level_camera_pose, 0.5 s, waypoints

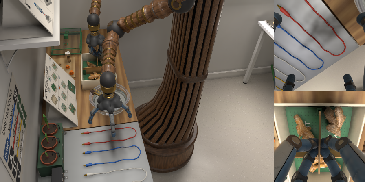R -256 1218 1664, 0 100 7, 81 4 -59, 3, tips 0 -12 177, 11 1 177, 0 11 177, -10 -1 177. L -116 1194 1038, 0 100 0, -21 0 98, 195, tips 0 110 179, 110 0 179, 0 -110 179, -110 0 179. Base. Camera 2138, 2 69 73, 100 -2 0
R436804666500600507581504441003t500500500i500500500m500500500r500500500 L471799510500600500479500598195t500500500i500500500m500500500r500500500 B500500500

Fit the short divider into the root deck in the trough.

R436807666500600507581504441000t506526481i458482460m484460464r535520471 L471798510500600500479500598195
